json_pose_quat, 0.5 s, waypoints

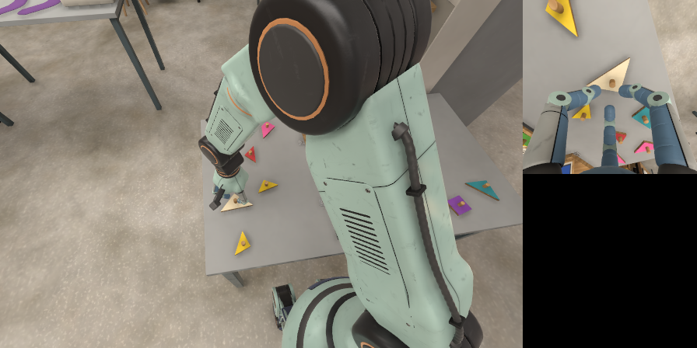R 351 238 70, 0 -2 -100, 86 51 -1, 31, tips 0 -24 147, 20 12 146, -21 12 147. Base. Head -8 60. Camera 38 201 722, 49 -7 -87, -14 -99 0
{"arm": {"position": [0.351, 0.238, 0.070], "rotation": [0.003, 0.494, 0.870, -0.007], "gripper": 0.031, "thumb": [0.000, -0.024, 0.147], "index": [0.020, 0.012, 0.146], "middle": [-0.021, 0.012, 0.147]}, "base": [0.000, 0.000, 0.000], "head": [-0.141, 1.048]}

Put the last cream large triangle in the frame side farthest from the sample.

{"arm": {"position": [0.352, 0.241, 0.055], "rotation": [0.002, 0.496, 0.868, -0.004], "index": [0.021, 0.012, 0.146]}}
